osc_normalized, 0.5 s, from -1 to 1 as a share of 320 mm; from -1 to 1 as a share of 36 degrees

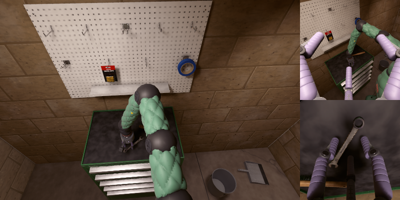R 476 -369 995, 0 -2 -100, 58 81 -1, 50. L 321 81 1719, 18 -98 -7, -92 -19 34, 102. Camera 27 -62 1986, 45 -53 -72, -76 -65 0

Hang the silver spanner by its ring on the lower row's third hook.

[0.001, -0.002, -0.045, 0.000, 0.000, 0.000, 0.02, 0.001, -0.001, 0.000, 0.000, 0.000, 0.000, -1.00]
